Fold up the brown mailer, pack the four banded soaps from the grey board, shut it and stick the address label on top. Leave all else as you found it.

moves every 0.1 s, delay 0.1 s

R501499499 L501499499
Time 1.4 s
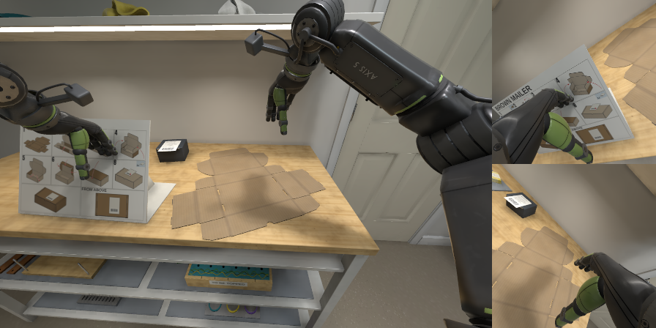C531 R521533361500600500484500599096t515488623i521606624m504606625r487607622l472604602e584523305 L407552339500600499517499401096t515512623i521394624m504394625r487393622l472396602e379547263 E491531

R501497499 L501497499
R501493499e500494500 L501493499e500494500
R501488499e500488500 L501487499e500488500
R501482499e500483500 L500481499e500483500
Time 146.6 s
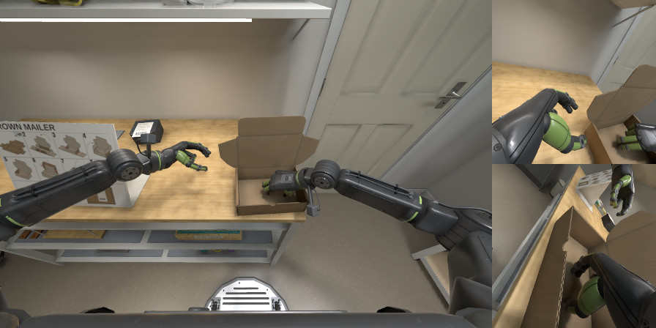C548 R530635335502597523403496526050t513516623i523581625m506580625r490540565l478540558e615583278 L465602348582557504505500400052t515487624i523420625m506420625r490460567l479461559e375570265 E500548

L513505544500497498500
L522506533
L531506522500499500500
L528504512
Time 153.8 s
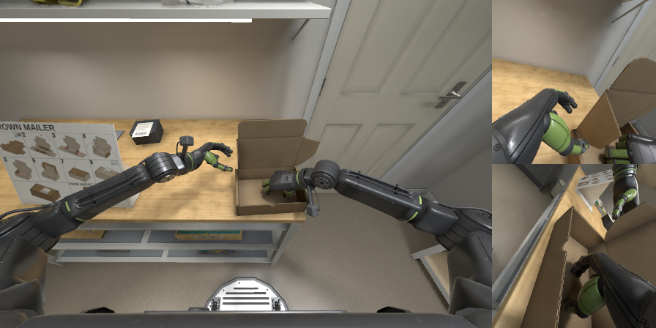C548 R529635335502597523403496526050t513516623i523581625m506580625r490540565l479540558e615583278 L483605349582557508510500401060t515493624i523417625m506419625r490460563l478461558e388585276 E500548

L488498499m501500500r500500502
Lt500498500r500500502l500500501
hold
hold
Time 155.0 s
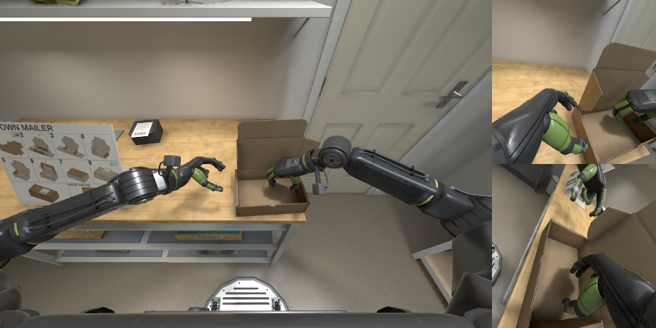C548 R532617333505600507407502537051t515514624i524580625m506580625r490540566l478540559e615577280 L479604326574568504506500400067t515494625i524412626m507413625r490460566l479461560e378579264 E500548

R522485501491512507500 L507499492500504507500
R527493502490513509500 L510499498500505508500
R528493501491514510500 L513499497500505509500
R527492500491514510500 L515499495501505509500
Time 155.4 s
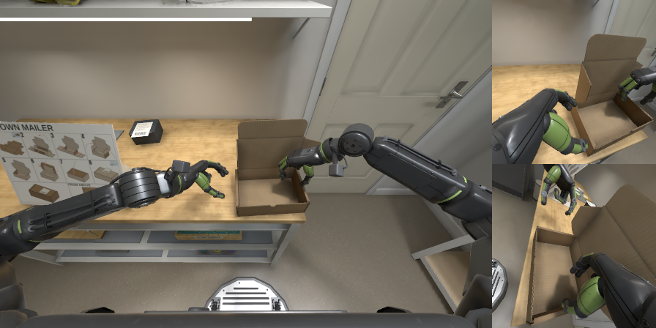C548 R541610333495600493415499552051t515514624i524580625m506580625r490540567l479539560e620573276 L482604322566575500500500400067t515494625i524412626m507413625r490460566l479461560e380579267 E500548

R527492500491514509500 L517499494502506510500
R526493500491514509500 L518499492502507511500e519500528
R526493500491514509500 L519499491502507511500
R526493500491513509500 L520500490502508511500
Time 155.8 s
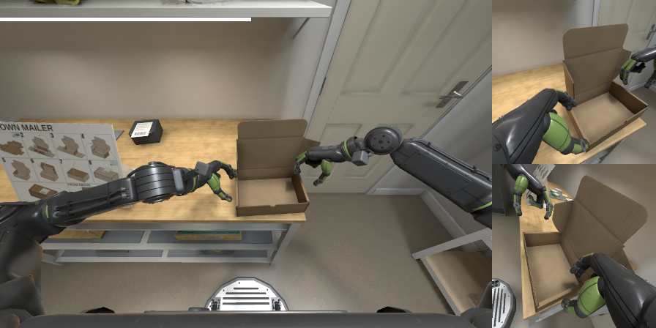C548 R552607333478596483428496569051t515514624i524580625m506580625r490540567l479539560e626570267 L489604320553585497491502400067t515494625i524412626m507413625r490460566l479461560e386580278 E500548

R526492501491514509500 L520500488502508511500
R525493501491514510500 L520500486502507512500
R524493503492513510500 L520500485502507512500
R522495507492513511500 L520500488502508511500
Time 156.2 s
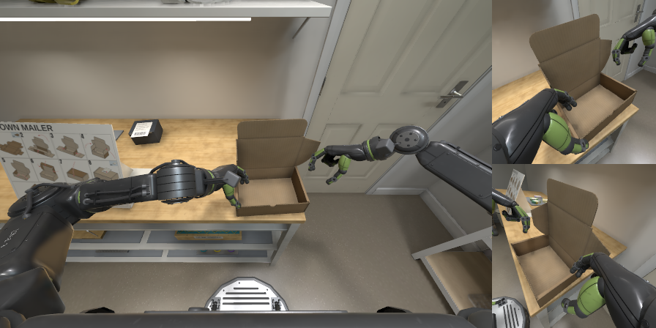C548 R562604334460589476444497583051t515514624i524580625m506580625r490540567l479539560e629566259 L497605315537593494479502402067t515494625i524412626m507413625r490460566l479461560e397580290 E500548

R520496511493513511500e502496495 L519501493502508511500
R517497514493512512500 L518502501502508510500
R515496516494512513500 L517504509502508510500
R514497517494512513500 L516507515502509509500
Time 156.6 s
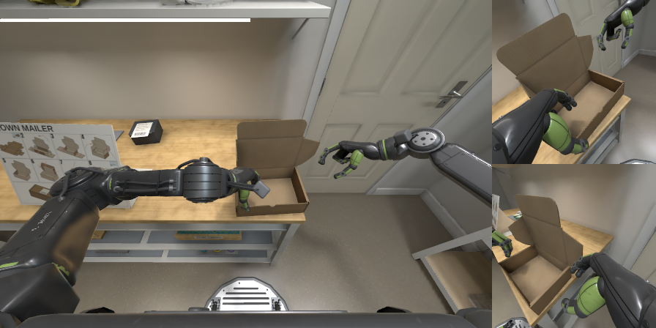C548 R570602340441577476461499592051t515514624i524580625m506580625r490540567l479539560e630565256 L505606314521598493467501406067t515494625i524412626m507413625r490460566l479461560e410578300 E500548

R513497518494512512500 L515508519503510508500
R509498523495512511500 L514510523503510508500
R504499529496511510500 L514511524503510508500
R498500537497509508500 L514511525503511508500
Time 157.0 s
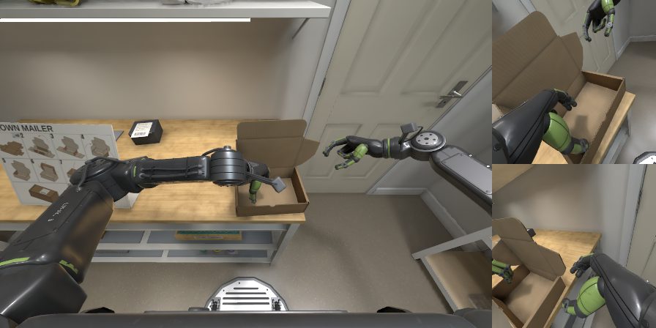C548 R575601349424563482478501598051t515514624i524580625m506580625r490540567l479539560e629568258 L511611323507600495454498411067t515494625i524412626m507413625r490460566l479461560e419575305 E500548

R491502543499506506500 L513513524503510507500
R483504541500504503500 L508526516502506504500e511505502
R476504534500503501500e479507532 L502541507e504516496
R468504520e485504522 L499548501e501524492
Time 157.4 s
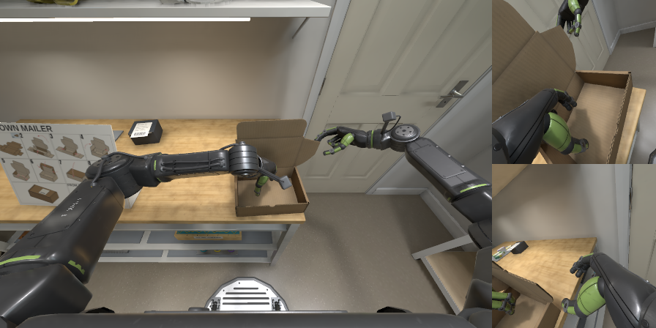C549 R570603367418556487486502599051t515514624i524580625m506580625r490540567l479539560e621575271 L515620332497600497444496417067t515494625i524412626m507412625r490460566l479461560e425574306 E500548

R465503508e490504513 L499545500e502524491
R476502500 L500528499
L500509499
L500501499m500499500
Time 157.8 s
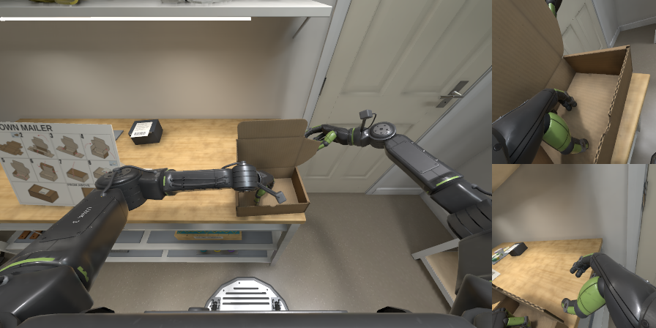C549 R559604371418557488487502599051t515514624i524580625m506580625r490540567l479539560e617576277 L516635332498600497444497417067t515494625i524412626m507413625r490460566l479461560e427583304 E500548

hold
Lm500498501
hold
R497499499
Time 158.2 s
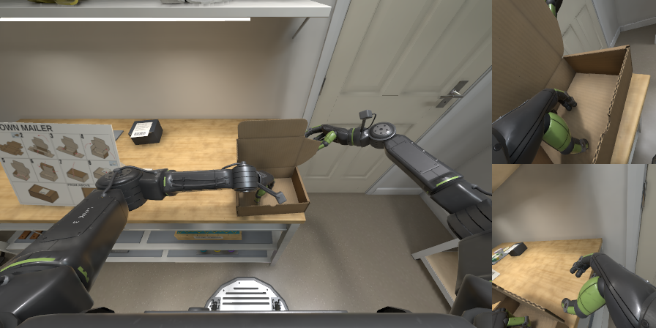C548 R559604371418557488487502599051t515514624i524580625m506580625r490540567l479539560e617576278 L516635333498600498444497417067t515494625i524412626m506413625r490460566l479461560e426583304 E500548

Lm500498501
R498499499
Lm500498501
hold
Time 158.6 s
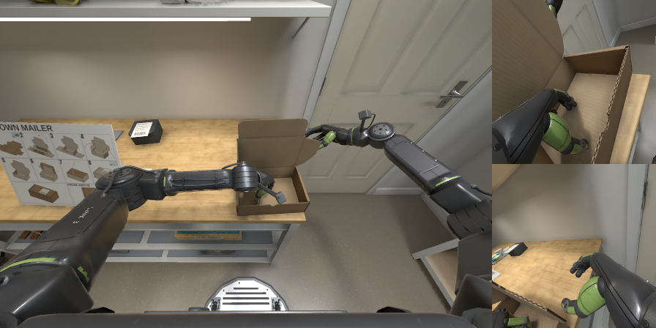C548 R559604371418557488487502599051t515514624i524580625m506580625r490540567l479539560e617576278 L516635333498600498444498417068t515494625i524412626m506412625r490460566l479461560e426583304 E500548

Lm499498500
L498503498
L498505498
L498508499
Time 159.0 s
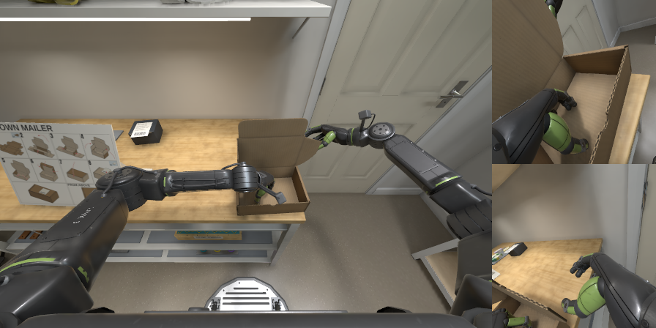C548 R559604371418557488487502599051t515514624i524580625m506580625r490540567l479539560e617576278 L516635333499600498444498417068t515494625i524412626m506411625r490460566l479461560e426583304 E500548

L497510499
R499499500 L497512498m501499501
L497513498
hold
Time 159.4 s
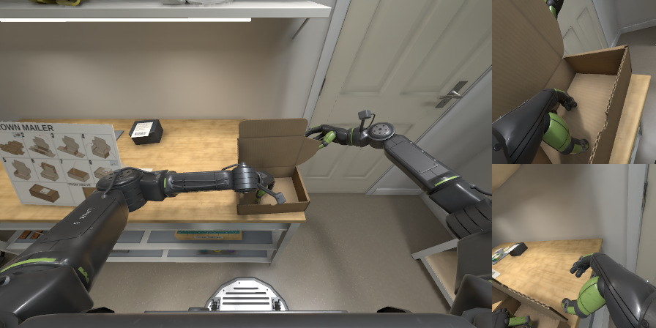C548 R559604372418557488487502599051t515514624i524580625m506580625r490540567l479539560e617577279 L517636334500600499444499417067t515495624i523413625m506412625r490460566l479461560e427584304 E500548

hold
R498500489501502500500 Li500498500m501497502
R496500478502503499500 L496514497t500499500i500497500
R494500471501503499500
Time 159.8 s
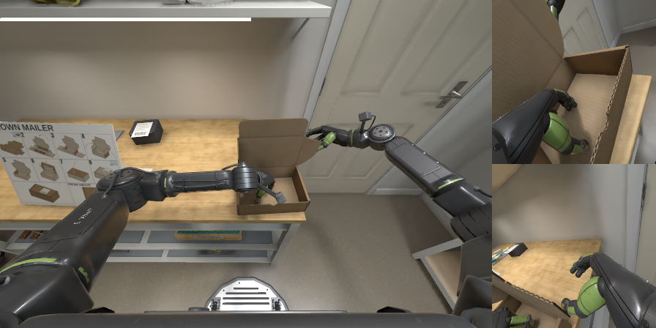C548 R559604369418557490489501599051t515514624i524580625m506580625r490540567l479539560e618577277 L517636334500600499444500417067t515496624i524414625m506413625r490460566l479461560e427584304 E500548

R490500470500501500500 Lt500498500i500496500
R484500473t501498501 Lm502496502
R478500478t502496501 Li500495500m502495502
R472501484t504493501 Lt500497500
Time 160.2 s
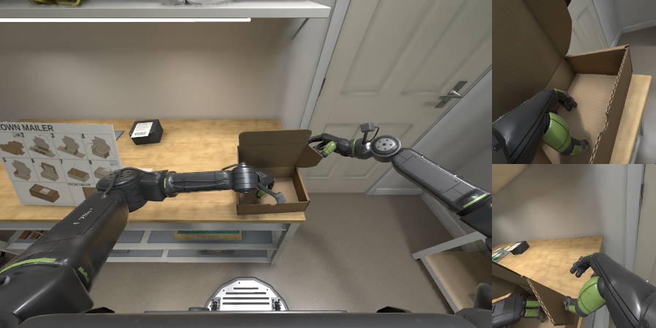C548 R554604358418557493491500600046t512519624i524580625m506580625r490540567l479539560e624574267 L516636334500600500444500417068t515496624i524414625m506413625r490460566l479461560e426584304 E500548

R470501490t505492501
R470501498t506491501e496498510 Li500495500
R474501505e493500514 Lm502495502
R485500505 Li500496500
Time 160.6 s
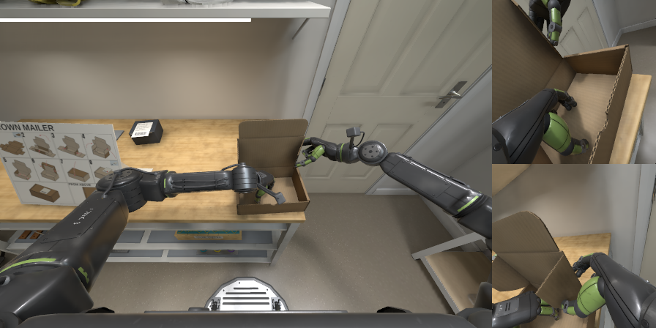C548 R543605355418557492490500599055t515510625i524580625m506580625r490540567l479539560e624574268 L516636334500600500444500417068t515495624i524412625m506412625r490460566l479461560e426584304 E500548

R494500502t503500500 Lm501495503
Rt502502500 Lt499497501
hold
Rt500499500i500495500m500495500 Li500502500
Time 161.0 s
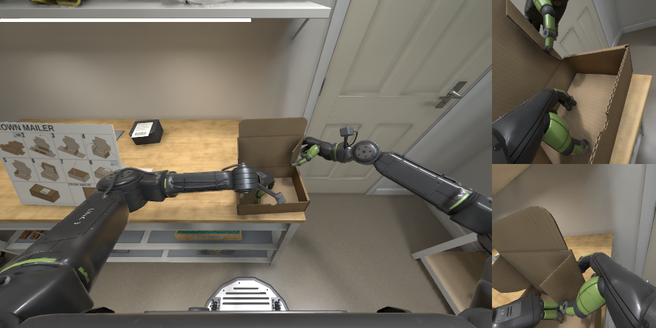C548 R541605355418557492490500599056t517509625i524580625m506580625r490540567l479539560e623574270 L516636334500600500444500417070t515495624i524408626m506413625r490460566l479461560e427584304 E500548

R498500502t499499500 Lt499497500i499500500m501496502
R496500502i500495500m500495500 Lt500492500i500502500m500501500r500500499l500500499
R496501502t499500500i500495500m500495500 Lt500486500i500505501m500505500r500500497l501500497
R495501502m500495500 Lt500482499i500507500m500507499
